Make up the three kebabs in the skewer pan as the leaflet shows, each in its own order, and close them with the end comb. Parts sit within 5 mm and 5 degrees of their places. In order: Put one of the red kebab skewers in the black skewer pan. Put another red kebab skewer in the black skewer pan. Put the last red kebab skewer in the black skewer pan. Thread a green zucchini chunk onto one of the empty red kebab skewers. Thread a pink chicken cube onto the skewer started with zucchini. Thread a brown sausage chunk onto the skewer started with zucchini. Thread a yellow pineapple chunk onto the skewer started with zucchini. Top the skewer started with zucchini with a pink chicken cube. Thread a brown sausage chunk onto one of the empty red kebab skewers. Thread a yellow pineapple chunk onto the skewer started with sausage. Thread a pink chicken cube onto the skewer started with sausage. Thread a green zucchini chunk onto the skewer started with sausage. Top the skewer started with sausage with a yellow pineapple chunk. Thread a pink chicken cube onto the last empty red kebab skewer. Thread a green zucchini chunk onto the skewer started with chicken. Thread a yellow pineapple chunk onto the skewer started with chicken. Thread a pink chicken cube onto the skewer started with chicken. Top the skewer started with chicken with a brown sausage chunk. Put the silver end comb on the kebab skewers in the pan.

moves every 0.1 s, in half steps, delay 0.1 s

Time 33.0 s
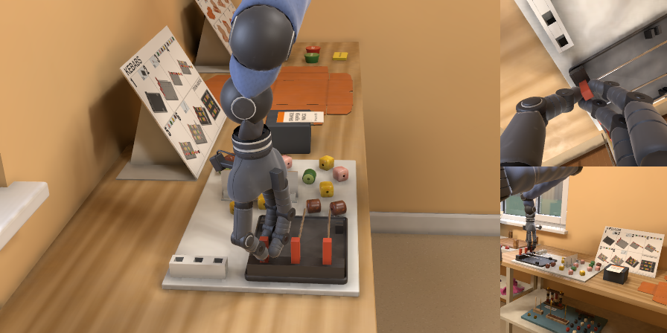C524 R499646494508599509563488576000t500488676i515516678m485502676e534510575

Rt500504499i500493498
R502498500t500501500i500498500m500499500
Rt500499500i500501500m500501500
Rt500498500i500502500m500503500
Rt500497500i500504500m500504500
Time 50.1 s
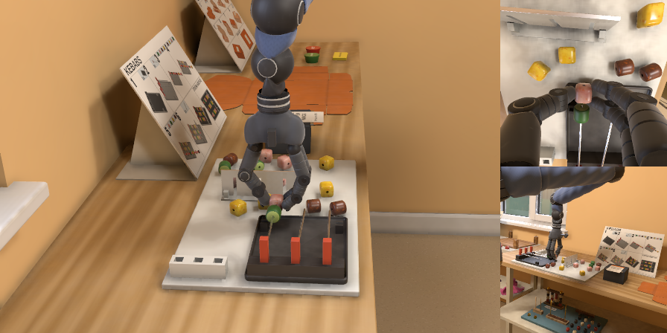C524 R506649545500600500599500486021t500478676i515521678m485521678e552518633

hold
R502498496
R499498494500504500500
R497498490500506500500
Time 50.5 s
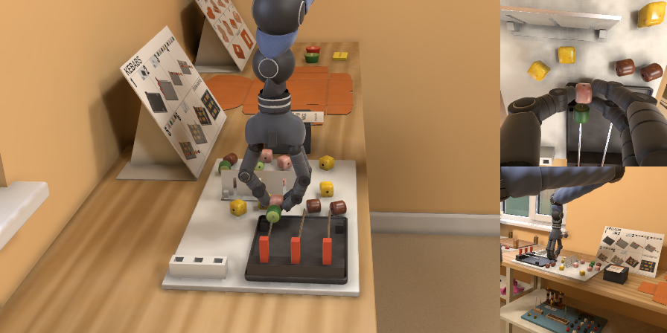C524 R506649545500600500599500486021t500478676i515521678m485521678e552518633

R497498488502504500500
R498498486
R498498486
R500498486
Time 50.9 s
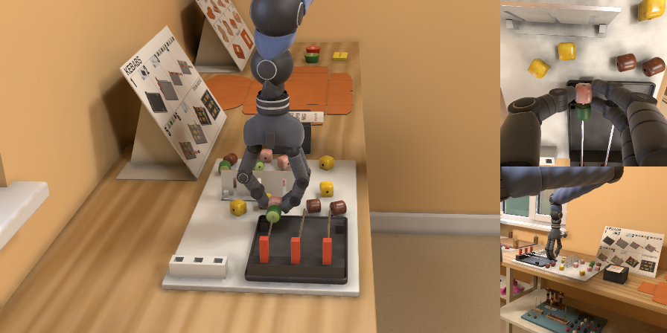C524 R505649543500600500599500483021t500478676i515521678m485521678e551519631

R500498486
R498498486
R498496486
R498496486
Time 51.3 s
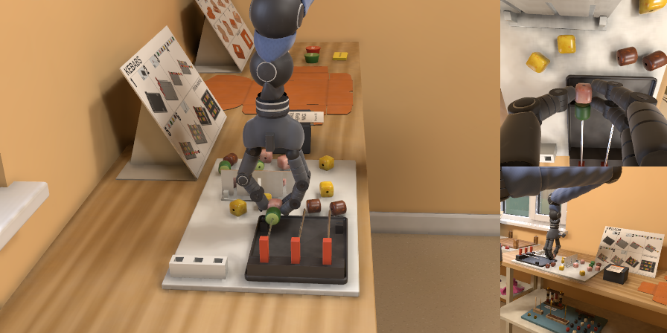C524 R505649541500600500599500483021t500478676i515521678m485521678e549519629

R498498486
R500498486
R500498486
R500498486
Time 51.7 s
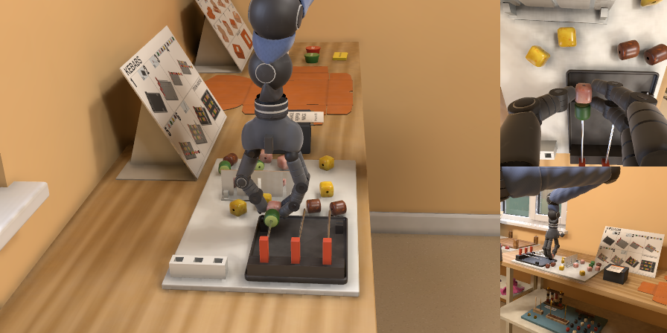C524 R504649538500600500599500483021t500478676i515521678m485521678e548519627

R498498486
R499496488
R501496490
R501498492
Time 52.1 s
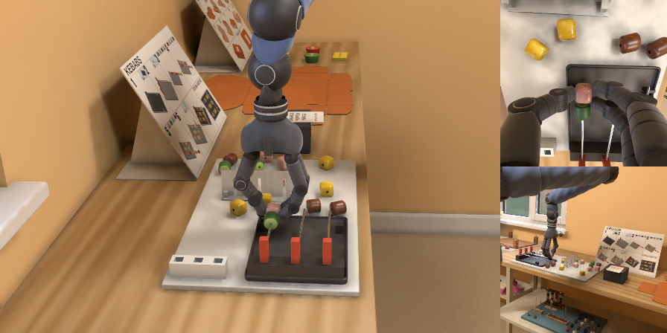C524 R504649536500600500599500483021t500478676i515521678m485521678e547520625

hold
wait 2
Rt500511496i500490497m500491497
Rt500505499i500496499m500496499
Rt500499500i500501500m500501500
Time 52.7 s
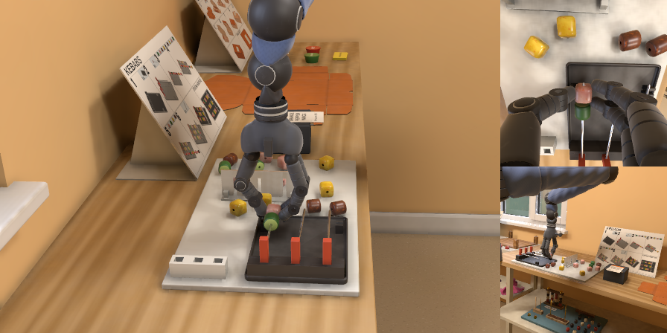C524 R504649535500600500599500483021t500477676i515521678m485522678e547520624

Rt500498500i500502500m500502500
Rt500497500i500503500m500503500
Rt500497500i500504500m500504500
Rt500497500
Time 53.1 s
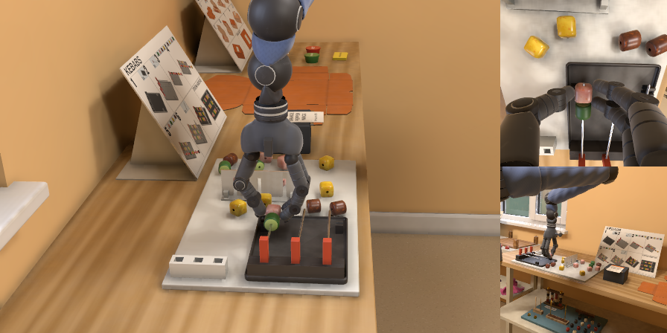C524 R504649535500600500599500483027t500474677i515524678m485524678e547520624

hold
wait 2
R502496498
R502482498500502500500
R502462498t500498500i500502500m500501500
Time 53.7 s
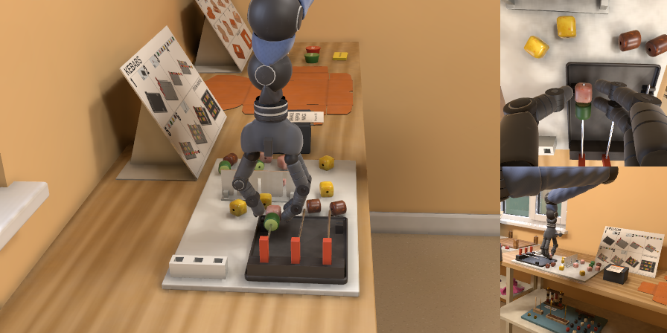C524 R504649535500600500599500483032t500472677i515527678m485527678e547520624

R517456506500518496500m500502500
R536460514497538492500m500501500e522490532
R549472521497548492500t500498500i500503500m500503500e528500547
R558484528497552490500e531514555
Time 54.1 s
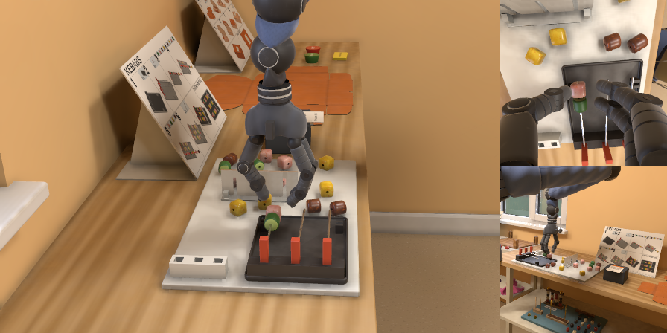C524 R508641537502600499595498468036t500470677i515528679m485528678e550516629

R564494527495552491500e536524564
R564498527493552491500e542528570
R564502527493552491500
R564506527493552491500
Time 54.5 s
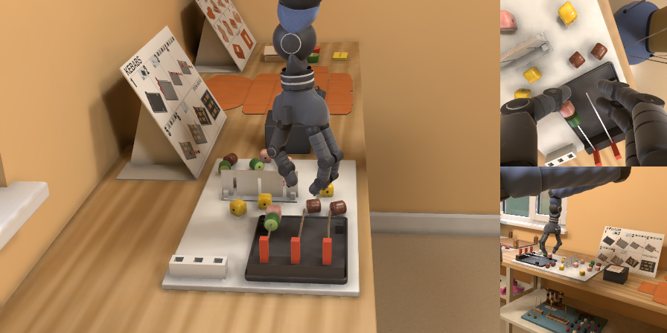C524 R521639543507600494575491434039t500469677i515531679m485531678e558519642

R559514525493550493500
R551526522493546495500
R534530514493538495500
R517528506496528496500
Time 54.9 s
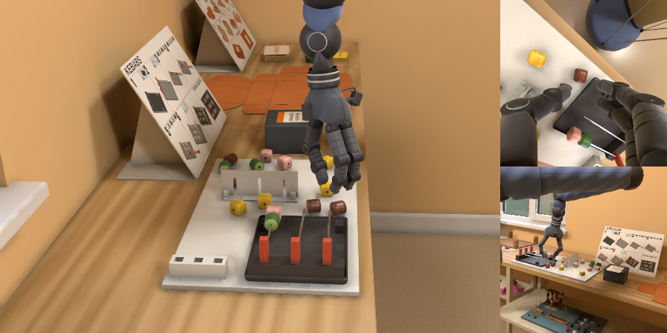C524 R534642549507599486545484412040t500468677i515531679m485531678e569528657

R506516499498516498500
R504506496e507504509
hold
hold
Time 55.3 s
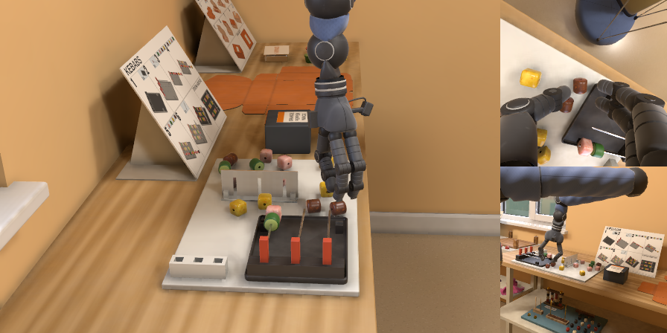C524 R536647550506598482531481407040t500468677i515531679m485531678e572533661

hold
hold
R500518498500498500500
R500536498
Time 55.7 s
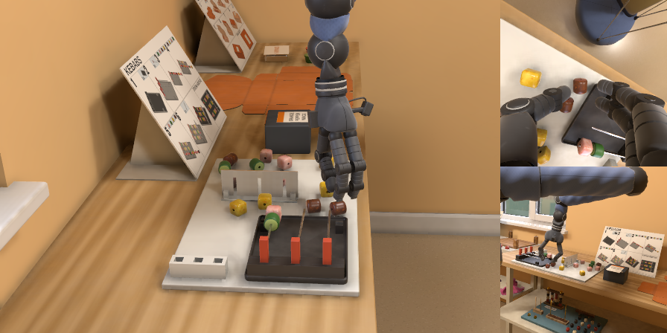C524 R536647550506598482532481407040t500468677i515531679m485531678e572533661

R500538498500498500500
R500528498
R500516496
hold
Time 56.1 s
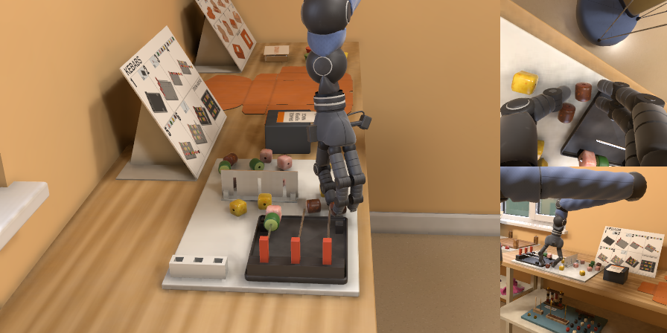C524 R536655550507598482533481408040t500468677i515531679m485531678e571539661

Rt500499500
Rt500505500i500495500m500495500
Ri500494500m500494500
Rt500505500i500494500
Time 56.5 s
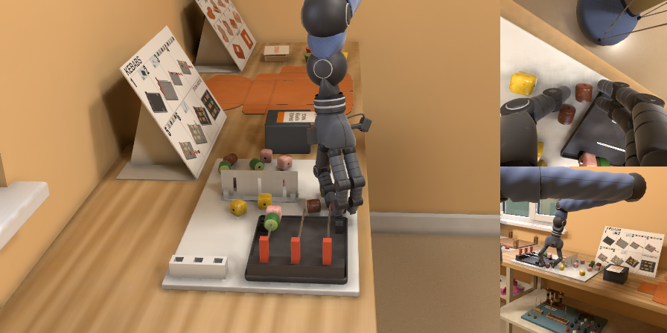C524 R536655550507598482533481408039t500469677i515530679m485530678e570539660

Rt500506500i500494500m500494500
Rt500505500i500494500m500493500
Rt500505500i500494500m500493499
Rt500500499i500499499m500492499
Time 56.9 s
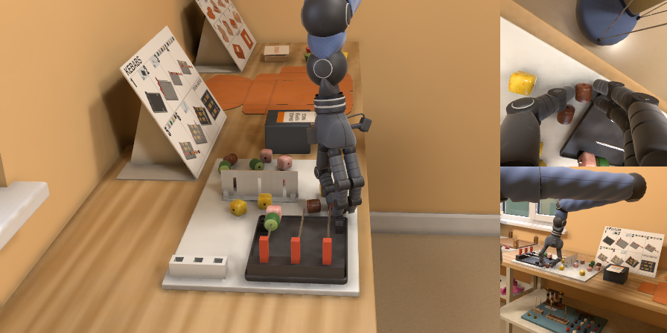C524 R536655550507598482533480408027t500476677i515523679m485528679e571539661

Rm500491499
Rm500492499
Rm500492499
Rt500499500m500491498
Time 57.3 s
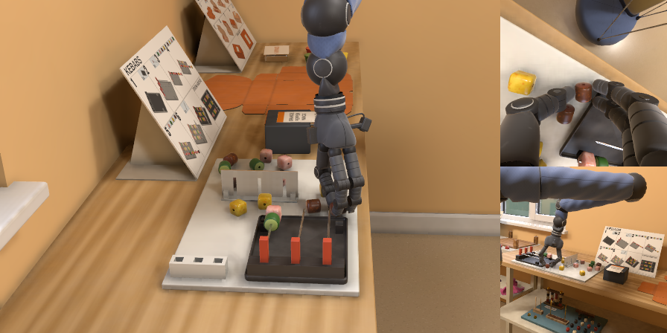C524 R536655550507598481533480408026t500476676i515523678m485526680e571539661

hold
Rm500491498
hold
hold
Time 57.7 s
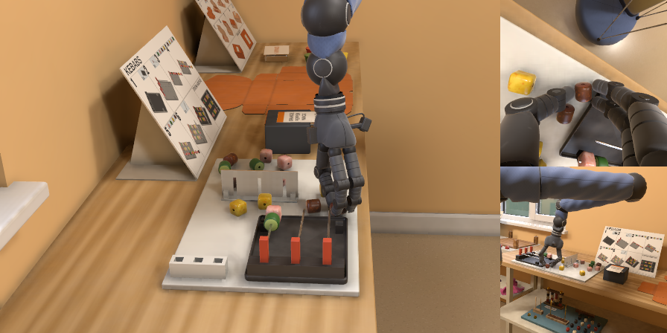C524 R536655550507598481533480408026t500475676i515523678m485524679e571539661

Rm500492499
Rt500502499i500498499m500495498
Rt500507498i500494498m500491497
Rt500512496i500490497m500487495
Rt500512496m500487496
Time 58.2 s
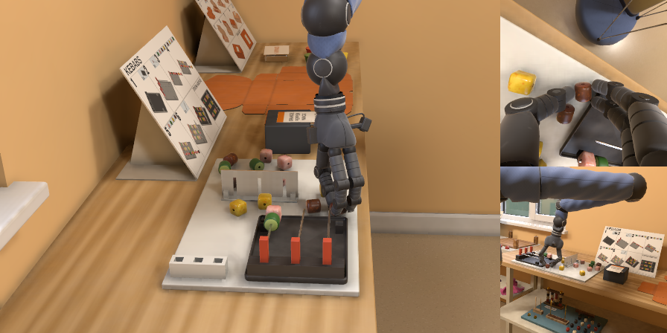C524 R536655550507598481533480408024t500476676i515522677m485523679e571539661

Ri500491497
R502500500
hold
hold
R502498498500500500500
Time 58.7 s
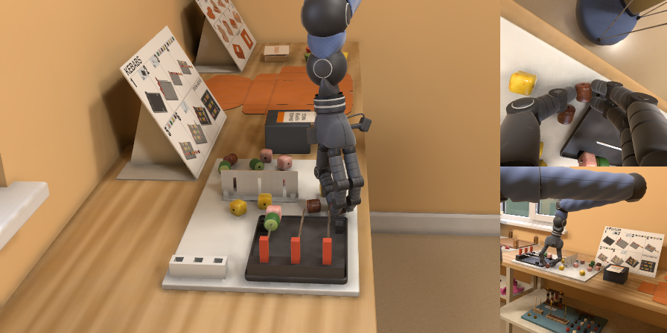C524 R536655550507598482533480408020t500478675i515520677m485521678e571539661

hold
hold
hold
hold
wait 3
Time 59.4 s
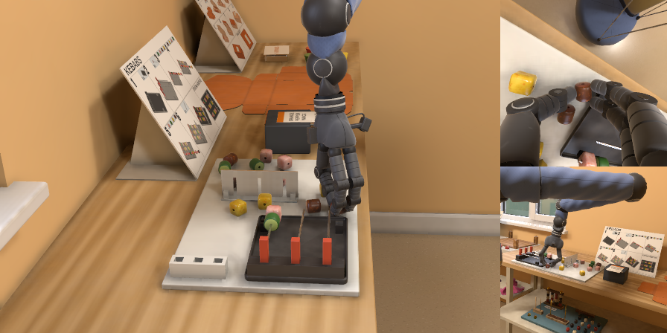C524 R536655550507598481533480408020t500478675i515520677m485520678e571539661

Rm500491497
Rt500505499i500496499m500495499
Rt500499500i500501500m500501500
Rt500498500i500502500m500502500
Rt500497500i500503500m500503500
Rt500496500i500504500m500504500
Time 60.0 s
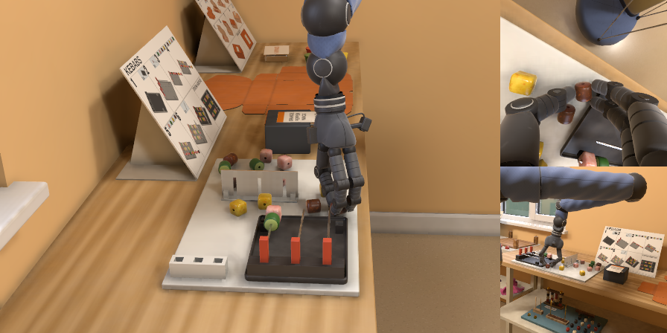C524 R536655550507598481533480408023t500476676i515521677m485522678e571539661

Rt500493500i500508500m500509500
Rt500495501i500507501m500509500
Rt500496501
Rm500502500
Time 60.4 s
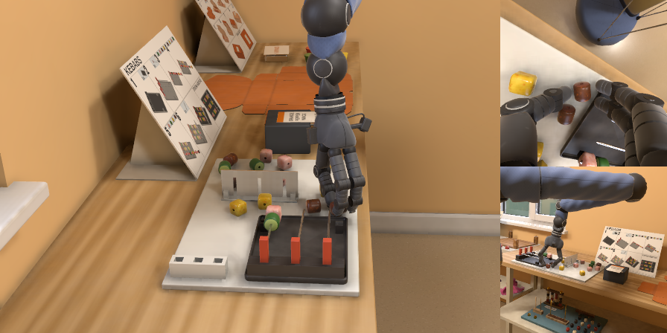C524 R536655550507598481533480408037t500470676i515529678m485530678e571539661

Ri500501500
R500484498i500501500m500499500
R500466498502500500500
R502460498t500499500
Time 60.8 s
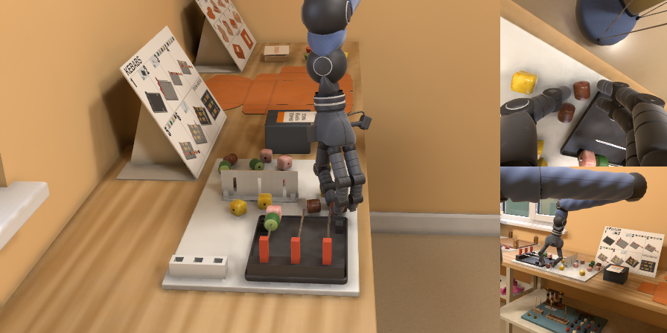C524 R536653550507598482533480408039t500469677i515530678m485531678e571538661

R502464496
R502476498500500500500
hold
hold
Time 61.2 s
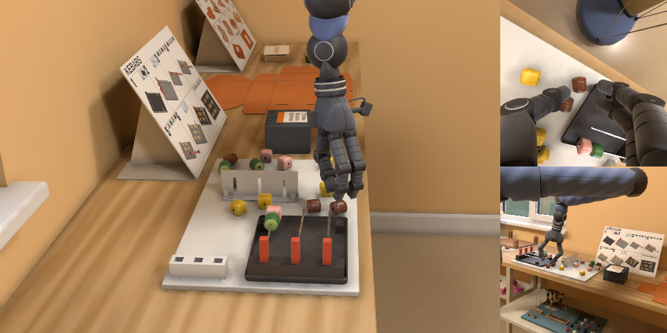C524 R536647550507598482533481408040t500468677i515530678m485531678e572534661

R500502498500498500500
R502516500500486500500
R504532502500474500500
R502538500500480500500e491518493
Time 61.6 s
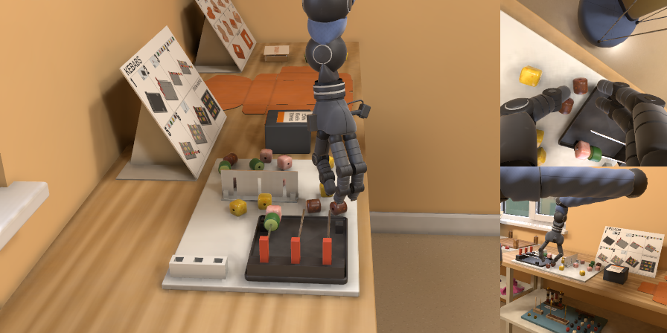C524 R536649551508598482540481410040t500468677i515530678m485531678e571535661

R502532498
R502516498
R502504498
hold
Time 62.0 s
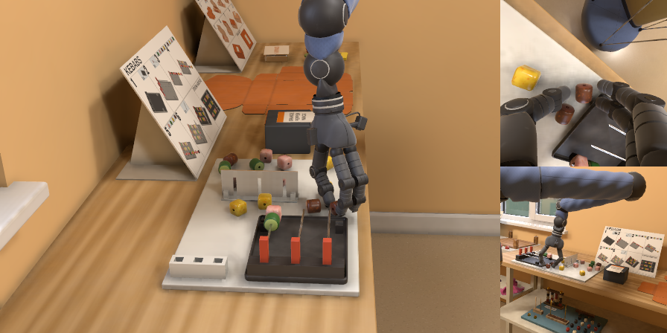C524 R536655551509598483545480413040t500468676i515530678m485531678e570538660

Rt500504500i500496500m500496500
Ri500495500m500495500
Rt500505500m500495500
Rt500505500i500495500m500495500
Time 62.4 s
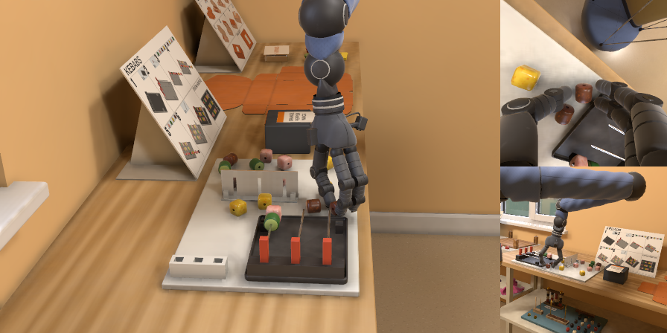C524 R536655551509598483545480413034t500471676i515527678m485529678e570538660

Rt500504500i500495500m500494500
Rt500504500i500495500
Rt500504500i500495500m500493499
Rt500499500i500501500m500493499
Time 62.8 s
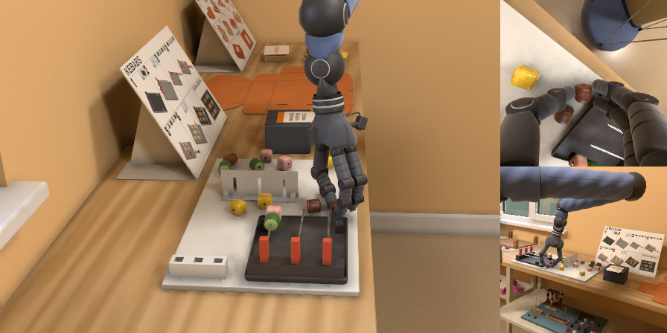C524 R536655551509598482545480413027t500476677i515523678m485527679e570538660

Rt500499500i500501500m500493499
Rm500493500
Rt500505499i500496499m500499499
Rt500511497i500492498m500496498
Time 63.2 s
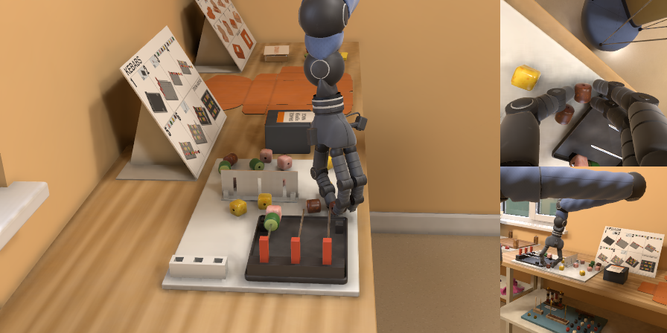C524 R536655551509598482545480413026t500474677i515523678m485522679e570538660

Rt500516494i500488496m500492496
Rm500490496
Rt500513495i500488496
Rm500490497
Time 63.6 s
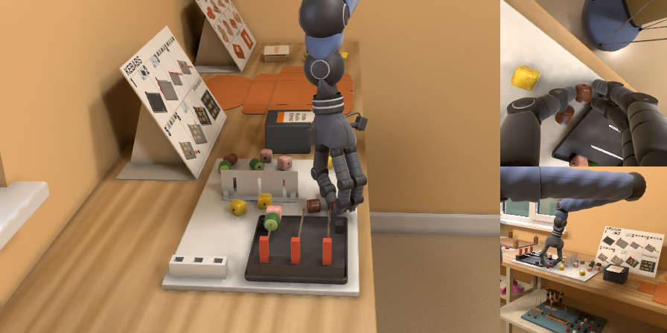C524 R536655551509598483545480413022t500478676i515522678m485522678e570538660

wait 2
R502476496502496502500
R498454496504488502500
R479446494506472503500
R457450493509454505500
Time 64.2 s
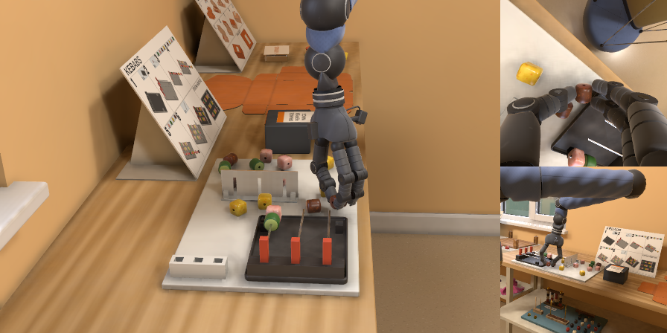C524 R536650551509598484549482415022t500478676i515522678m485522678e569534659

R441462491509446507500e464446448
R428478490509444507500e461452444
R424492489507444509500
R426500488507446511500
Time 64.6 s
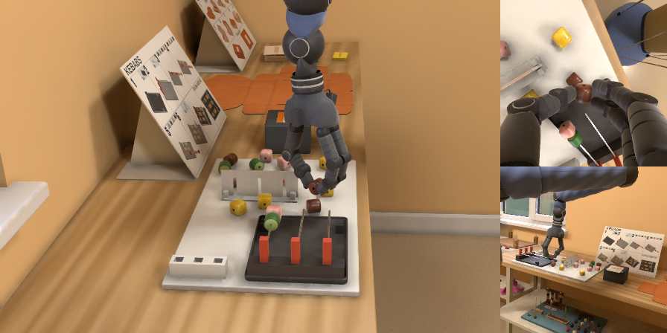C524 R524643550509599493578489438022t500478676i515522678m485522678e562522647

R432510486505448511500
R440518483505450511500
R460526483503462510500
R482526482501476508500
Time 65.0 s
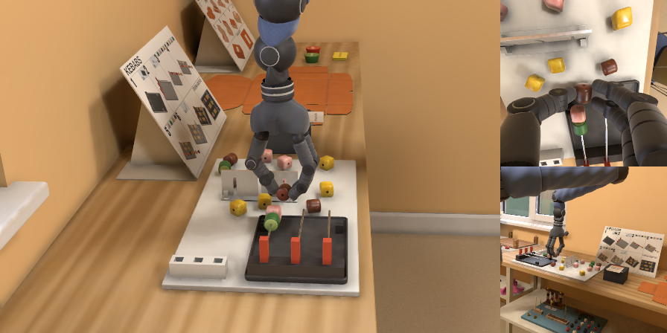C524 R508645547503600499597497474022t500478676i515522678m485522678e554520636

R497516488501488506500e493504491
hold
hold
R502498498500500500500
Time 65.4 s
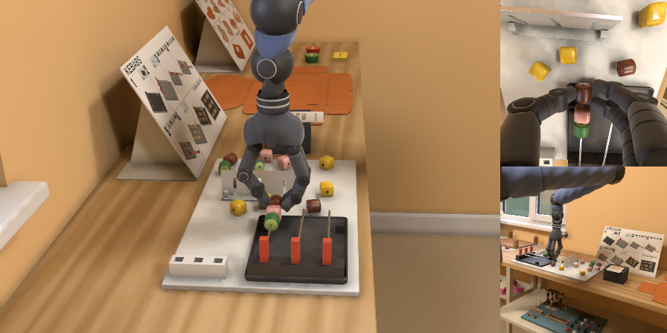C524 R505649545500600500599500486022t500478676i515522678m485522678e552520633

R500498498
hold
hold
R499498494500498500500
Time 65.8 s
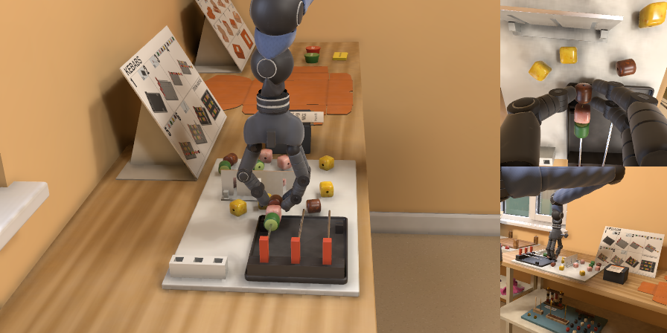C524 R505649545500600500599500486022t500478676i515522678m485522678e552520633

R499498488
R498498486500498500500
R498498486
R500498486
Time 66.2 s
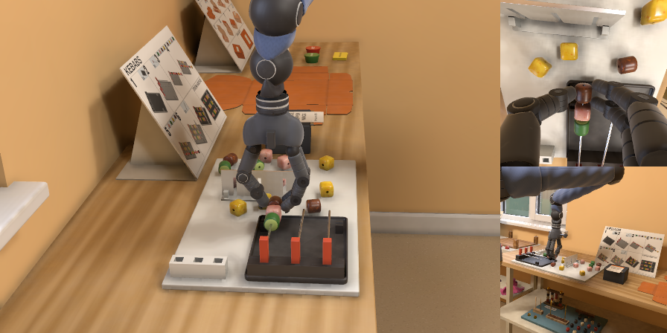C524 R505649544500600500599500487022t500478676i515522678m485522678e551520632

R500498486
R500498486
R498498486
R498498486
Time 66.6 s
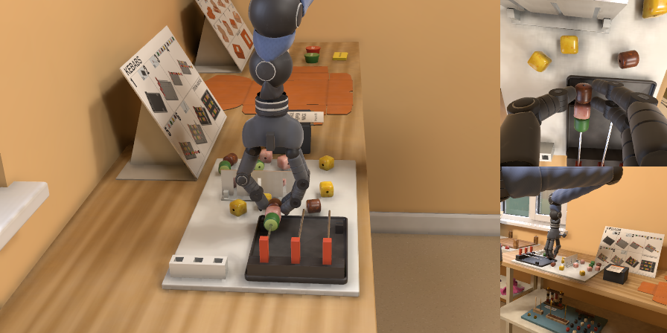C524 R505649541500600500599500487022t500478676i515522678m485522678e550521630

R500498486
R500498486
R498498486
R498498486
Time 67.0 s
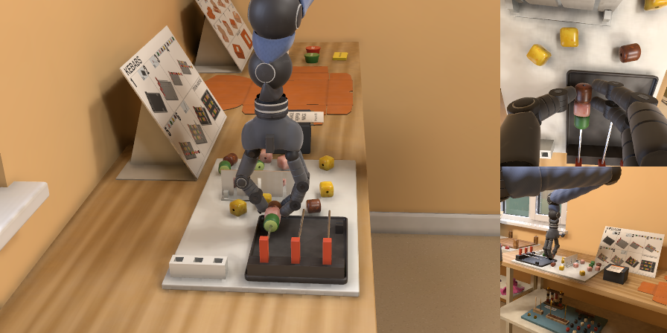C524 R504649538500600500599500487022t500478676i515522678m485522678e549521628

R500498486
R500498486
R500496486
hold
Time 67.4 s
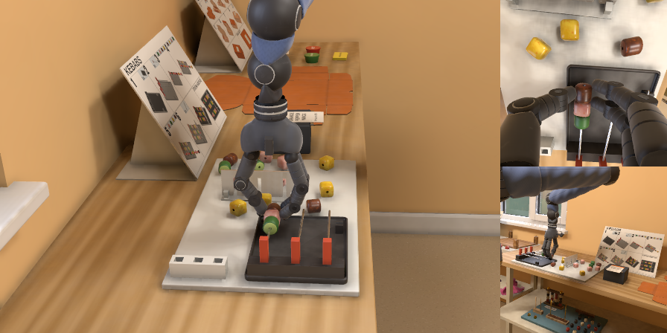C524 R504649536500600500599500487022t500478676i515522678m485522678e547521626

hold
hold
hold
hold
Rt500510497i500489497m500492498
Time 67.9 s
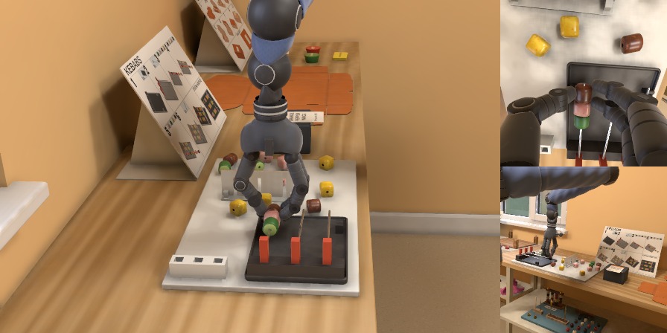C524 R504649535500600500599500487022t500478676i515522678m485522678e547521626

Rt500504499i500495499m500496499
Rt500499500i500501500m500501500
Rt500498500i500502500m500502500
Rt500498500i500503500m500503500
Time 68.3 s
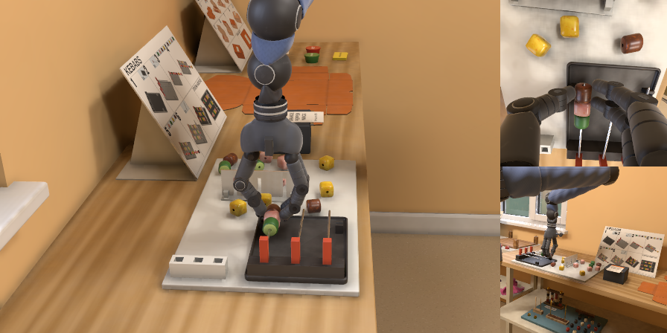C524 R504649535500600500599500487025t500476676i515523679m485523678e547521626

Rt500498500i500503500m500503500
hold
Rt500498500i500502500
hold
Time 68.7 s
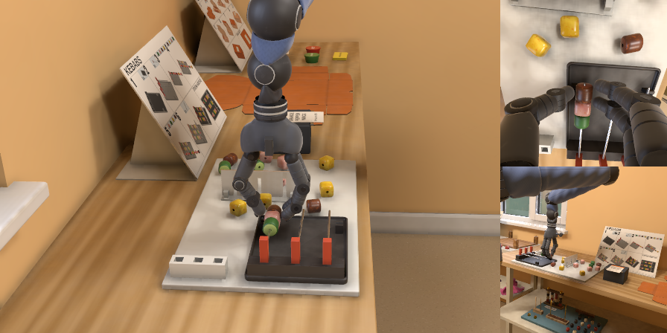C524 R504649535500600500599500487030t500474677i515526679m485526678e547521626

Rt500498500
hold
R502484496
R500464498500502500500t500498500i500502500m500502500
R485454514500518500500t500497500i500503500m500503500
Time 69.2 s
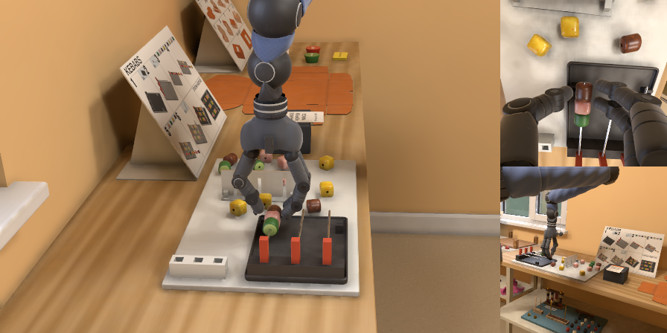C524 R504647535500600500599500487033t500472677i515527679m485527678e547520626

R470454534502536500500t500498500i500502500m500502500
R456472551502548500500t500498500i500502500m500503500e516480518
R447490561500552500500m500502500e515470510
R447506561500552500500e509492511
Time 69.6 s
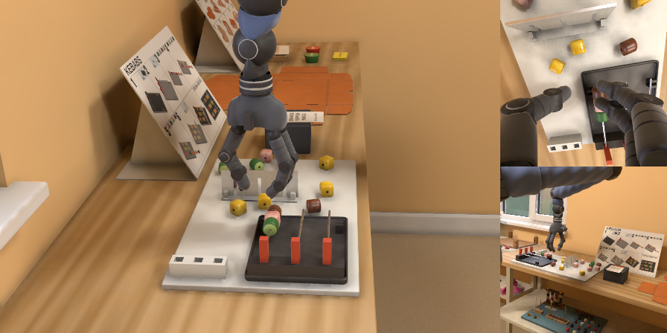C524 R496640544500600500591500459038t500469677i515529679m485530678e551515629

R454520552500548500500t500499500e504524518
R470532534500538500500e498538514
R486532516500528502500
R494520505502516502500
